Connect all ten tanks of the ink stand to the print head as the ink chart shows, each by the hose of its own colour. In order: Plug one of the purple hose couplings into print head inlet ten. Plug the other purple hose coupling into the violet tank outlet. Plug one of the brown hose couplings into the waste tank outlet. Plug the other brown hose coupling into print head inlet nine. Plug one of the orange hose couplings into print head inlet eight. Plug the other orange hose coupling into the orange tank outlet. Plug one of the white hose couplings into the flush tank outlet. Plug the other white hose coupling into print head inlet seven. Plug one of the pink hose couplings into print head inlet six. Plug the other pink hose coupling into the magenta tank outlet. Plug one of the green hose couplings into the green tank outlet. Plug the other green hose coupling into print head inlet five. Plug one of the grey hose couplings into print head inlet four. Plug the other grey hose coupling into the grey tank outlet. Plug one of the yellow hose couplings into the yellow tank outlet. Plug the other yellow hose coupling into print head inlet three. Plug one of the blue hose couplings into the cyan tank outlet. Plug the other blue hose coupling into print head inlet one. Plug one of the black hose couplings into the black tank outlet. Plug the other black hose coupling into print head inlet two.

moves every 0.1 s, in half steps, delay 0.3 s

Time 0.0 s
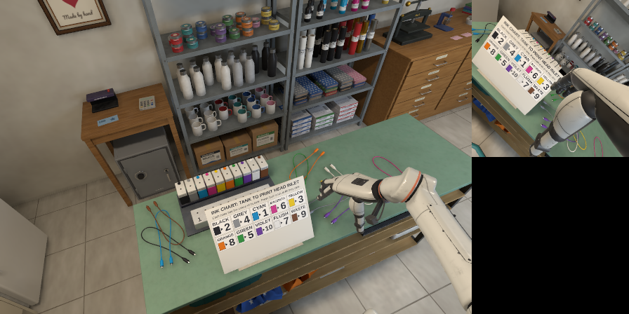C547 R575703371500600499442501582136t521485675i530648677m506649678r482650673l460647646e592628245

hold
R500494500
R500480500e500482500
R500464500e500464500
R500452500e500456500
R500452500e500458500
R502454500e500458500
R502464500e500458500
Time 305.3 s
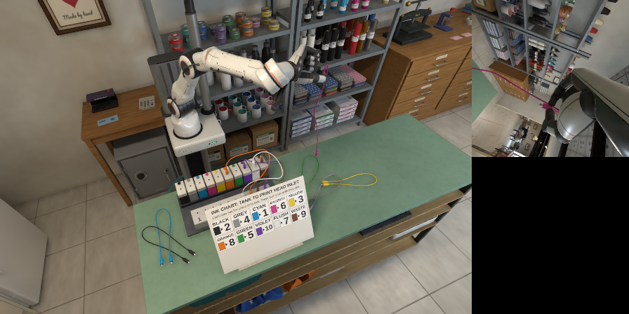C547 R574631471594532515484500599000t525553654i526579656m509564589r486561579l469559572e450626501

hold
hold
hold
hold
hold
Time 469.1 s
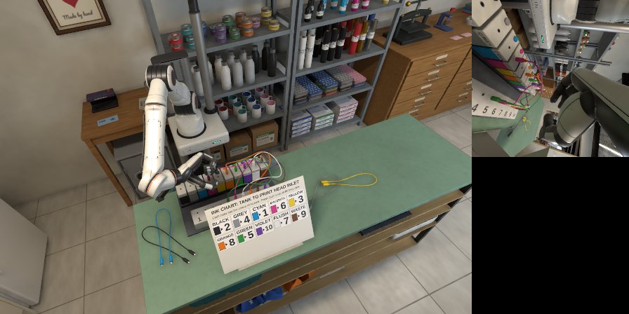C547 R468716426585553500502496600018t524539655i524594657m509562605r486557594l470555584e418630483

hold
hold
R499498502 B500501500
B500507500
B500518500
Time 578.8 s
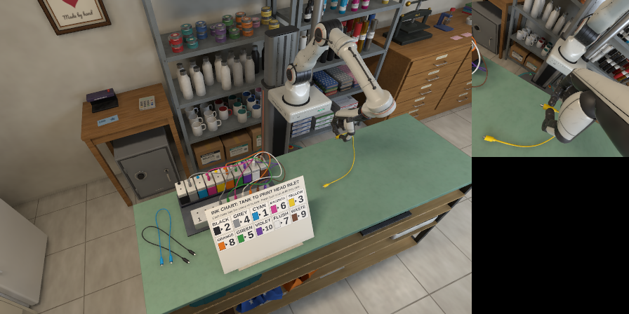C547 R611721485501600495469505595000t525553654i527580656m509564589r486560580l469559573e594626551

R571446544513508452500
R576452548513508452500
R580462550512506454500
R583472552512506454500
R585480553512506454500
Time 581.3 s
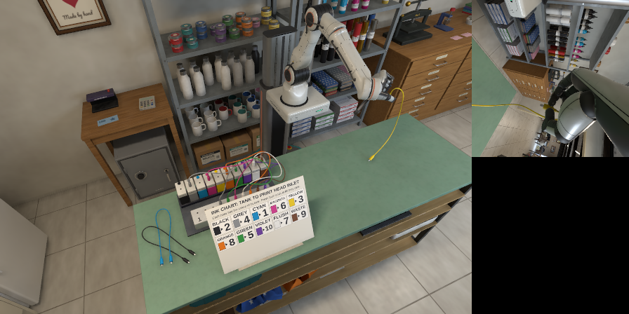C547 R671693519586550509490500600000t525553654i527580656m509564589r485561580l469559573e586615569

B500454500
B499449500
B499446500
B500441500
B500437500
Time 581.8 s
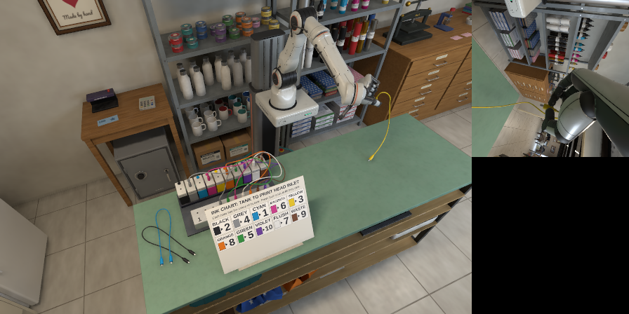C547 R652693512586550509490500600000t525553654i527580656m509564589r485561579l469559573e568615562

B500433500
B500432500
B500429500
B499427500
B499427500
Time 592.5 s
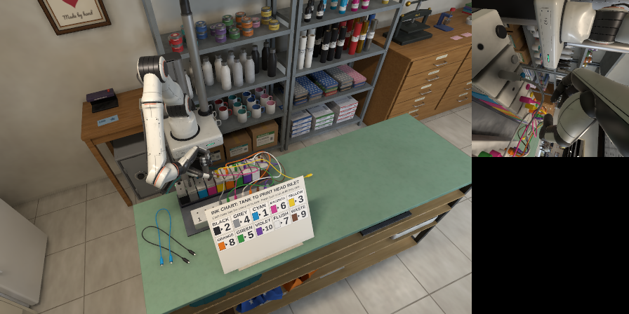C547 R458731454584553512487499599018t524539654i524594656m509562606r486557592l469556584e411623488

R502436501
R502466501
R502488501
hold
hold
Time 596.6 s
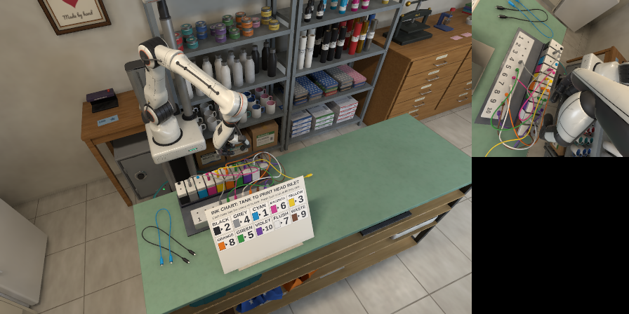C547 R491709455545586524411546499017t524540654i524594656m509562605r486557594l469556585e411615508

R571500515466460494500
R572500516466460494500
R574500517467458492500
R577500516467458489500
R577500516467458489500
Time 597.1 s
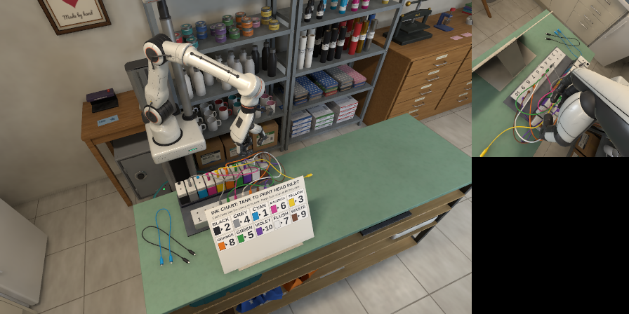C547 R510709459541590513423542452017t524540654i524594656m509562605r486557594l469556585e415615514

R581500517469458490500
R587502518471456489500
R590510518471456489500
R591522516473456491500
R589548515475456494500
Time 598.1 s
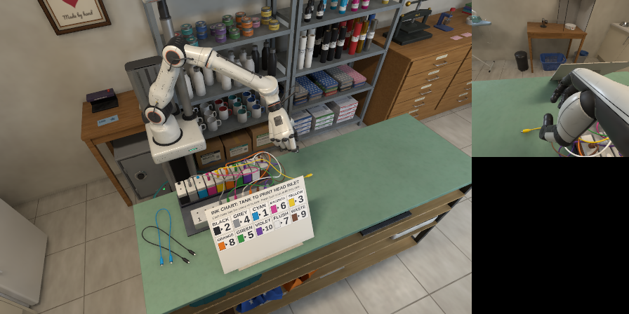C547 R558720468546589502494505400017t524540654i524594656m509562605r486557594l469556585e432622518

R505610496499482506500
R507598497501492503500
R505580499500498500500
R503558499
R499530497
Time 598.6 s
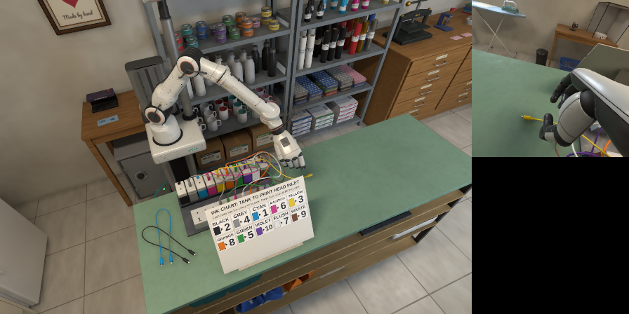C547 R562751469537593508522500402017t524540654i524594656m509562605r486557594l469556585e445632514

hold
hold
R497498498
R501502498500500500500t500502500i500497500
R520514503500492500500i500498499l501500499
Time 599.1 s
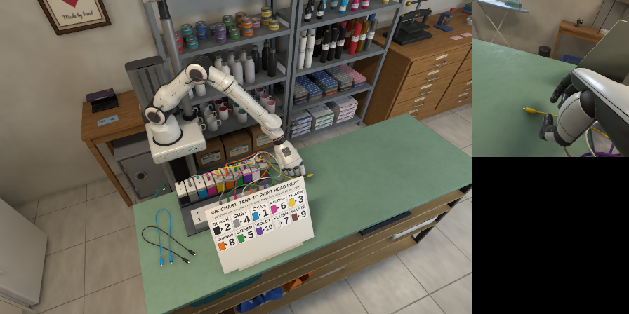C547 R564764469536593509523500403017t524540654i524594656m509562605r486557594l469556585e451639512

R539530505500486500500t501508498i501492497m500500497r500500497l501500497
R548542506498484499500t500499500i500499500m499500500r500499500l501500500
R546544505498484499500t501504499i501495499m500500498r500500498l500500499
R535542505498488499500t500498501i500502502m500500502r500500502l500500502
R520538503499492497500t500502500i500497500m500501500r500501500l500499500
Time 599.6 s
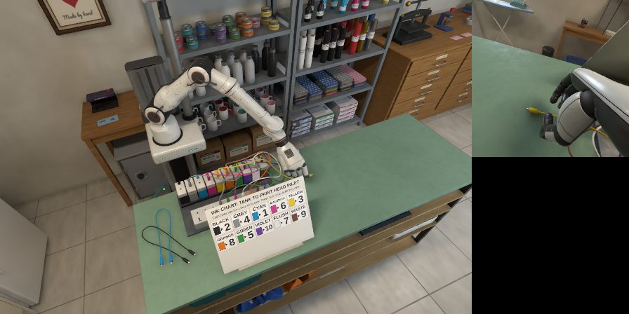C547 R569768470536593511528501404012t524542654i525591655m509561605r486557593l470556584e454643511

R506526501t499498501i499502501m500501502r500500502l500500501
R500514500t500499501
R499504502r500500501
R499500502500500500500
R497498501
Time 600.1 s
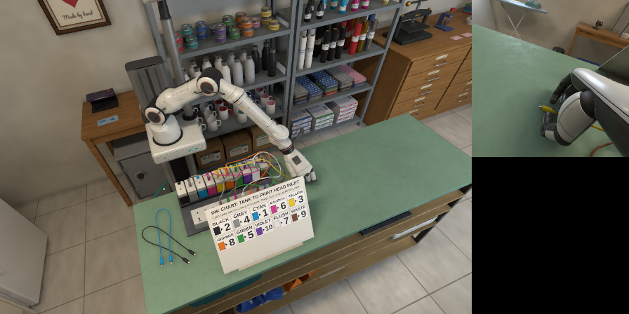C547 R577779470534593514538500407010t524544654i525588656m509562604r486557593l470555584e461653509

hold
hold
hold
hold
R497496501
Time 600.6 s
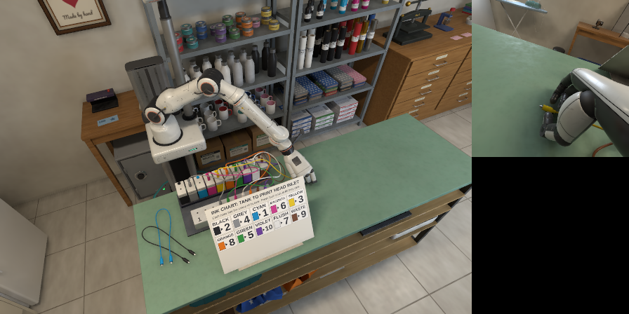C547 R577780470535593514538500407012t524543655i525590656m509562605r486557594l470556585e462653509

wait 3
R497500501t500506500i501495500
R497502501
R497502501
Rt500503500i500495500
Ri500495500
Rt500502500i500495500
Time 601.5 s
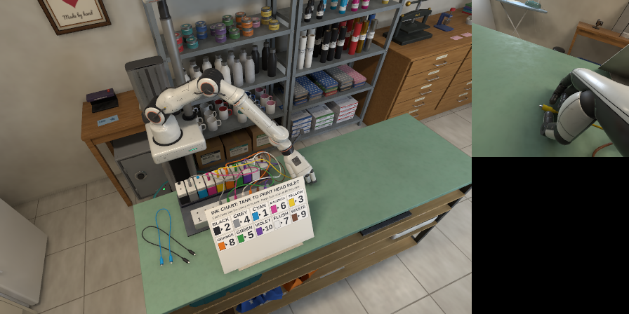C547 R577780470535593514538500407006t525547655i525587657m509562605r486557594l470556585e462653509

Rt500503500i501495500
Rt500499500i500499500
Rt501508496i502492496m500500498r500500498l501500498
Rt502516491i503485490m500499495r500500496l501500496
Rt503523487i504479486r500500496
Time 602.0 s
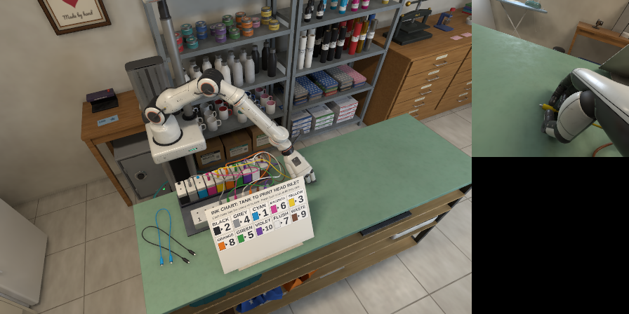C547 R577780470535593514538500407000t525550655i526581657m509562605r486557594l470556585e462654509

Rm500500495r500500496l501501496
Rt503523488i504479487m500500495r500500496l501501496
Rr500500496
R497496501m500500496r500501496l500501497
R496482502m500500496r500501496l500501497
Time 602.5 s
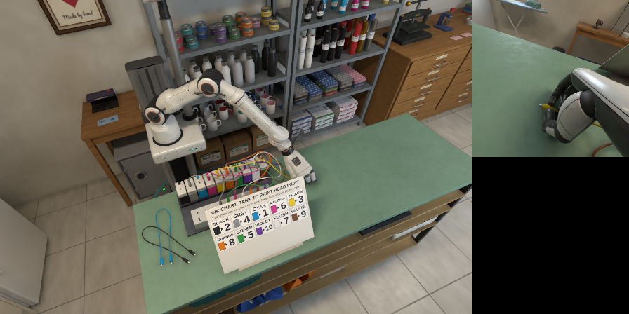C547 R577780470535593514538500407000t525552654i527579656m509561600r486557590l470556581e462654509

R496462502
R498436503m500500496r499501496l500501497
R496418502
R491402504501502498500m500501497r499501497l500501498
R484388504502506497500
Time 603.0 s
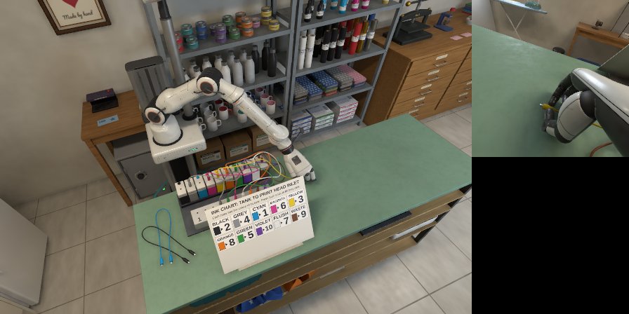C547 R577777471535593514537500407000t525553654i526579656m509562593r487558584l470558575e460651509

R477378503505514496500m500502499r500502499l500501499
R468380502509524494500
R462382500511530490500
R454382498513534489500r499502499
R445388494519538493500
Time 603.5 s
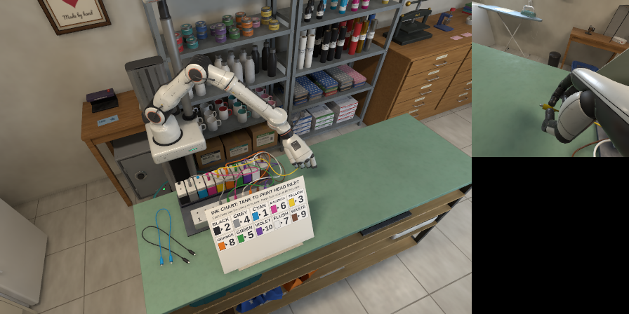C547 R574750471539591513532500405000t525553654i526579656m509563589r486559580l469559573e449637512

R435394491523540493500
R424402486526544492500
R415412481527546493500
R413428477530546497500
R412440475532546498500
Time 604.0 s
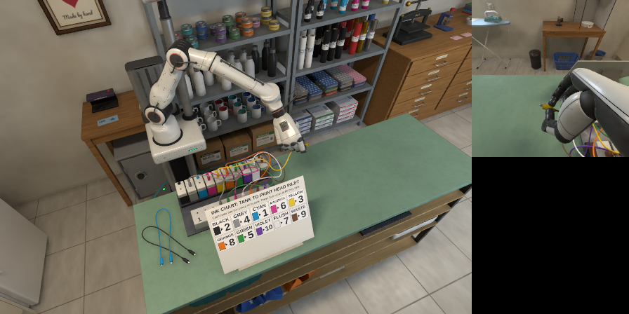C547 R563720470551585510500512401000t525553654i526579656m509564589r485561579l469560572e432622517

R411454474533546499500
R408464470532546501500
R412476467532544501500
R415484467534544502500
R415488467536544503500
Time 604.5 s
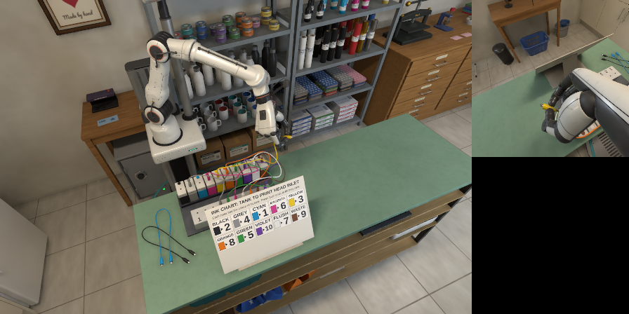C547 R540701463560579508460539417000t525553654i526579656m509564589r485561579l469560572e415615518

R418492466536544503500
R420498465536544503500
R422502466534544502500
R422504466535544500500
R422504466537544501500
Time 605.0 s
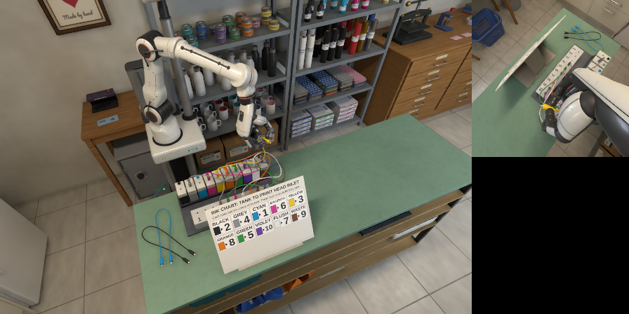C547 R518696455563577507433559455000t525553654i526579656m509564589r485561579l469560572e406612517

R422502466537544501500
R424502467536542499500
R424504467537542497500
R424506467537542497500
R424508467537542497500
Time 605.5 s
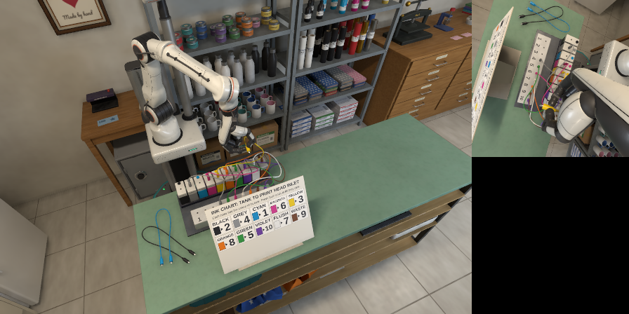C547 R498697446566575505425566506000t525553654i526579656m509564589r485561579l469560572e403612513

R424510467537542497500
R428516465537542497500
R430522464538540495500
R436534463538538495500
R443544463541536495500
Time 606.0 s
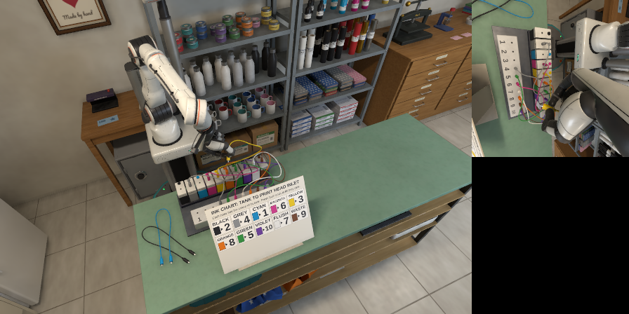C547 R479698437570571502440558555000t525553654i526579656m509564589r485561579l469560572e400613507

R453558462544536494500
R465572462544532494500
R474588465546528493500
R480596471544526494500
R485596482529518494500
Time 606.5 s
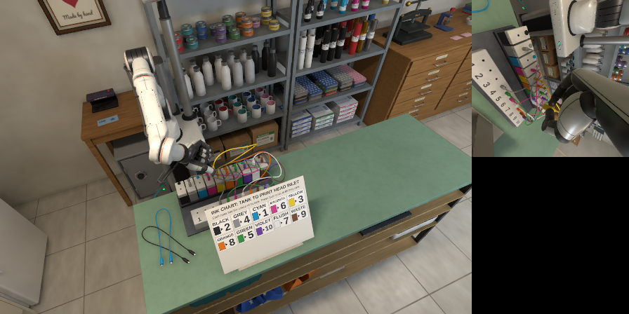C547 R464708427574567502469531590000t525553654i526579656m509564589r485561579l469560572e399618491

R492588490514510497500
R497570498505504499500
R497550501
R498526503
R498508503
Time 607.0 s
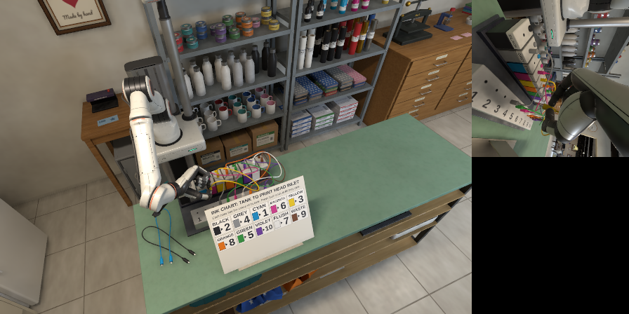C547 R459733420578562510488500599000t525553654i526579656m509564589r485561579l469560572e399634467

hold
hold
R499512502499502497500
R499528502501502491500
R499540502503500488500
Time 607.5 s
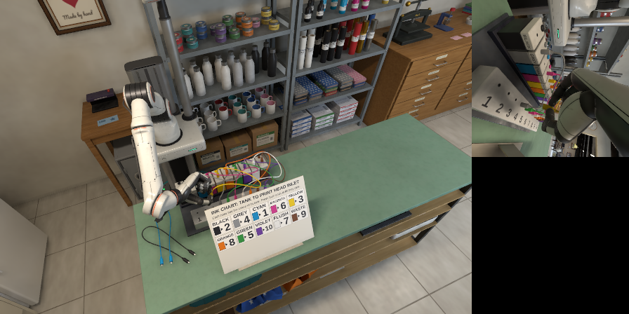C547 R459740420578561510488499599000t525553654i526579656m509564589r485561579l469560572e399637464

R500546500504500486500
R499548502504502486500
R499544502503502488500
R498534503502502492500
R499524502
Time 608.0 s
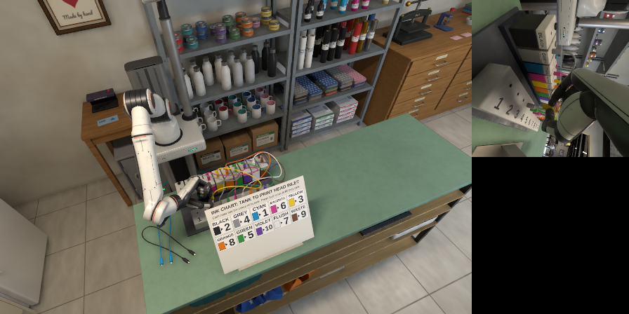C547 R460747420583555510489498599000t525553654i526579656m509564589r485561579l469560572e399642459

R499516502
R499510502
R499508502
R499506502
R497504501
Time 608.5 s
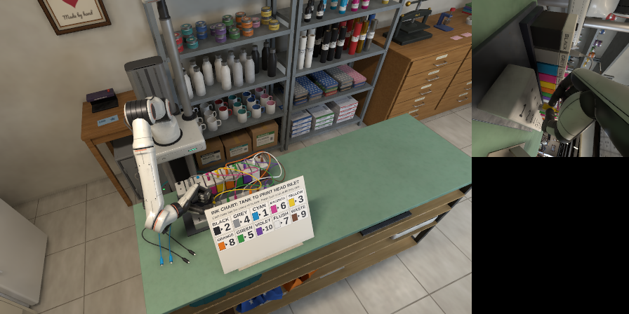C547 R460756420586549511490496599000t525553654i526579656m509564589r485561579l469560572e399649454

R493504500
R489504498
R487504499
R487500499
R485502498
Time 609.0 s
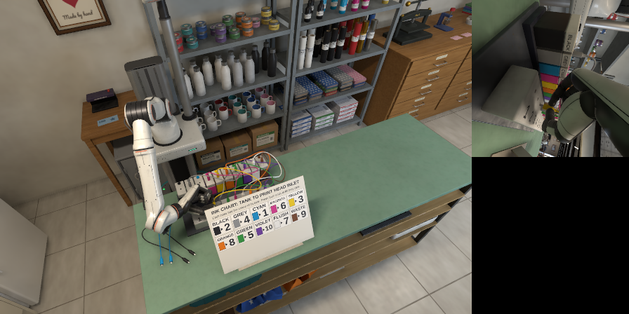C547 R460757420586549510490496599000t524553654i526580656m509564589r485561579l469560572e399650453

hold
R493504500
hold
hold
hold
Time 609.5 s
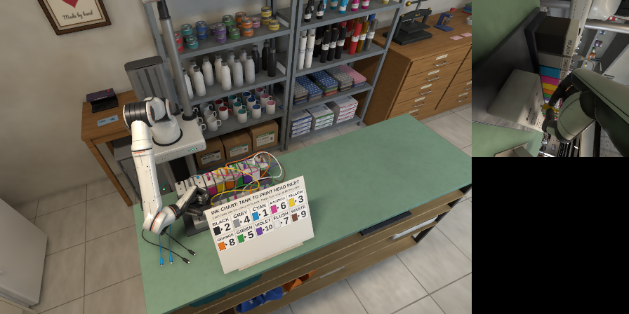C547 R457758419586549510490496599000t524553654i526580657m509564589r485561579l469560572e397650453

R497506501
R497510501
R496512500
R496512500
R497512501
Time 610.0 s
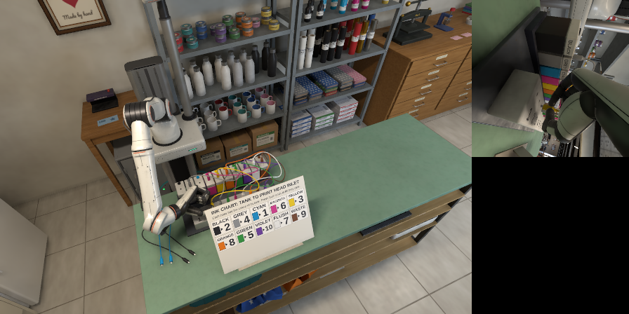C547 R458758419586549510490496599000t524553654i526580657m509564589r485561579l469560572e397650453

R497514501
R497516501t506521488i505477485
R500514500
R498510499t505521488i505477486
hold
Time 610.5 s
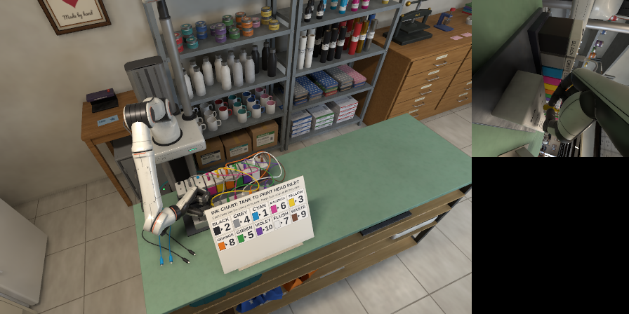C547 R457760419586549510490496599000t523553654i526580657m509564589r485561579l469560572e398651452

hold
R498504499t503511495i503488494
R498498499t501500500i500499500
R496494500t500499500i500501500
R494492499t499498500i499501500
R490482501t499497500i499501499
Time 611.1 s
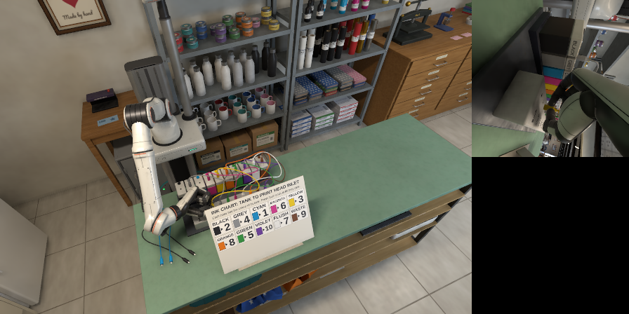C547 R457760419586550510490496599000t523554654i526581657m509564589r485561579l469560572e398652452

R484470500t500496500i500502499
R481458500t501491500i499509499m500499506r500498505l501497503
R481446500t501489501i499511500m500499508l500498504
R486426501m500499508r500497510l501497508
R487408502m499500508r500500506l501499505
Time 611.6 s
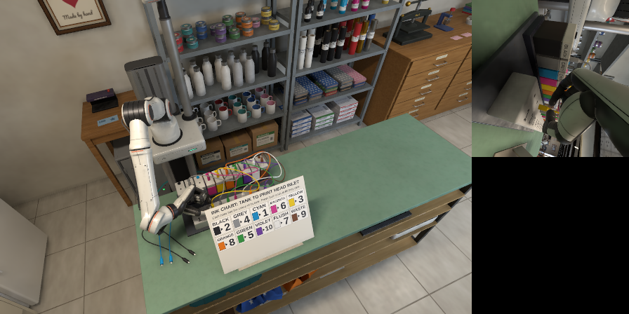C547 R455755419586550510490497599003t522550654i525584657m509564589r485561579l469560572e396649453

R490398501t501499500m499499507r500500505
R492396502501498498500t501500500m500499506r500500503l500500502
R496412502m500500503r500500503l500500502
R499434502m500500502l500500502
R502464501r500499502l501500502
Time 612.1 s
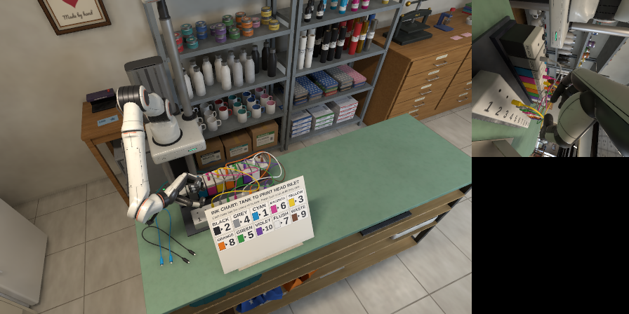C547 R451733418586550510491497600017t524540655i524594657m508562603r486559589l469556580e393638462

Rl501500502
hold
Rr500500501l501499501
hold
hold
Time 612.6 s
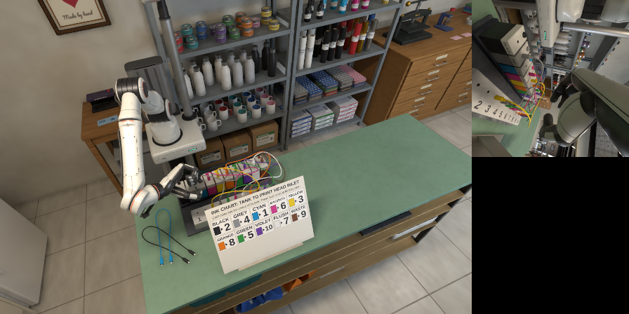C547 R451721418586550510490497599017t524540655i524594657m509562605r486557593l469556583e393633467

hold
R501500503
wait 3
B500496500
B500485500
B500470500
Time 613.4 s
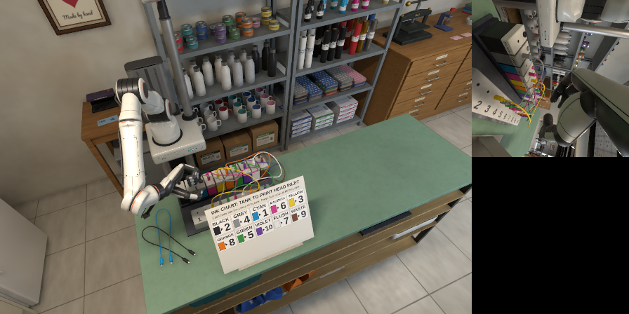C547 R451722418586549511490497599017t524540655i524594657m509562605r486557594l470555584e393633467

B499456501
B499447501
B500443501
B500446500
B499454500
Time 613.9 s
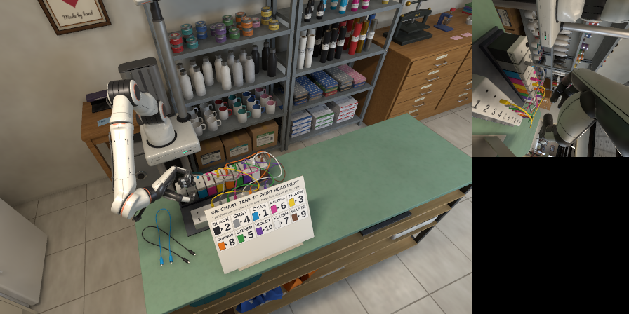C547 R441722415586549511490497599017t524540655i524594657m509562605r486557594l470555584e382633463

B499466501
B500481501
hold
hold
hold
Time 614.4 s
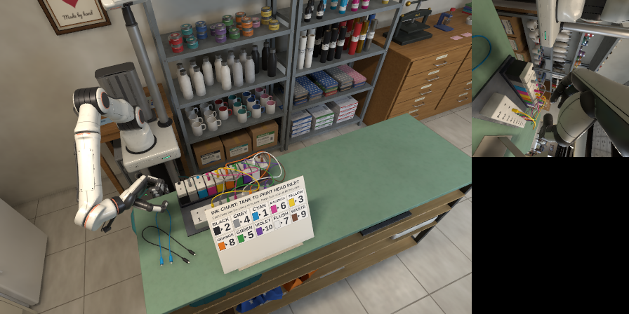C547 R415721405587549511489497599017t524540655i524594657m509562605r486557594l470555584e358633454

R496498502
hold
hold
hold
R495480490497500501500
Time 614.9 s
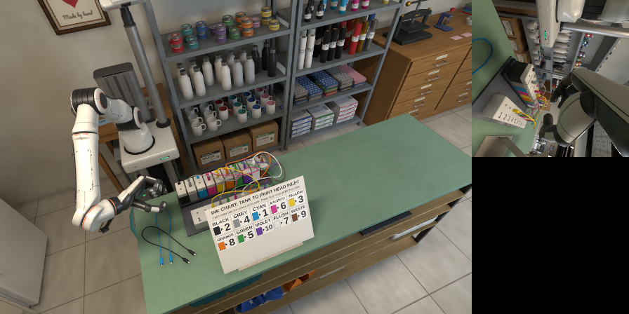C547 R415722405586549511489497599017t524540655i524594657m509562605r486557594l470555584e357633454

R489464477493498503500
R486456470478490512500
R488462469466484521500
R492466471460482527500
R490472470459480529500
